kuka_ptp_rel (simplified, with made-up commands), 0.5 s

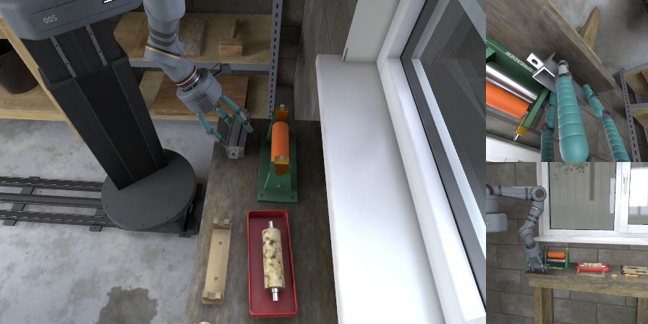R joints -87 87 83 125 135 61 -132, 380 265 29, 34 37 -87, -59 -63 -50, 75. Torso joints 909. Camera 885 -26 702, -49 30 -82, 56 83 -2

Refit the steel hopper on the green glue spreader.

PTP_REL {A1 -0.13, A2 0.24, A3 -1.38, A4 1.37, A5 -0.11, A6 0.04, A7 -0.03}
GRIP(65.6)
